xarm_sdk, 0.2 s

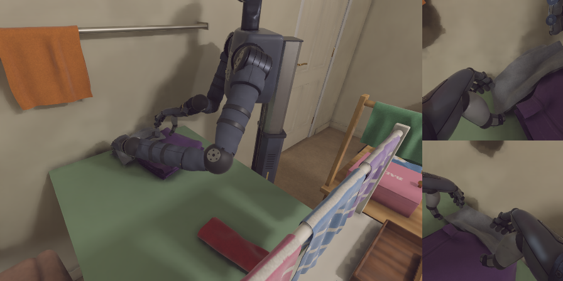R 415 70 942, 38 3 -92, 86 -38 34, 59, tips 15 10 124, 21 83 126, 4 84 125, -13 84 122, -28 86 109. L 563 158 877, 17 -42 -89, -64 64 -42, 58, tips 15 -10 125, 21 -84 126, 4 -84 125, -12 -84 122, -28 -87 109. Base. Camera 237 974 1441, -4 -85 -53, -100 3 3
right.set_servo_cartesian([415.5, 69.9, 942.3, 159.7, -9.6, 69.7])
right.set_gripper_position(519)
right.move_thumb(14.9, 9.9, 124.2)
right.move_index(21.4, 83.4, 125.6)
right.move_middle(3.9, 83.6, 125.3)
right.move_ring(-13.0, 83.9, 121.9)
right.move_little(-28.1, 86.1, 109.3)
left.set_servo_cartesian([562.7, 158.4, 877.1, -154.9, -9.4, -139.1])
left.set_gripper_position(518)
left.move_thumb(15.0, -10.4, 124.5)
left.move_index(21.0, -83.7, 125.7)
left.move_middle(4.1, -84.0, 125.3)
left.move_ring(-12.4, -84.4, 122.0)
left.move_little(-27.7, -86.5, 109.0)
base.move(0.0, 0.0, 0.0)

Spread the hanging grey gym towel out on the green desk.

right.set_servo_cartesian([415.3, 70.0, 942.7, 159.7, -9.6, 69.8])
right.set_gripper_position(518)
right.move_thumb(15.1, 10.5, 124.2)
right.move_index(21.4, 83.0, 125.6)
right.move_middle(3.9, 83.1, 125.3)
right.move_ring(-12.9, 83.4, 122.0)
right.move_little(-28.0, 86.1, 109.3)
left.set_servo_cartesian([570.1, 147.4, 858.8, -154.7, -9.1, -140.6])
left.set_gripper_position(521)
left.move_thumb(15.0, -10.2, 123.6)
left.move_middle(3.8, -83.6, 125.2)
left.move_ring(-12.5, -84.3, 122.0)
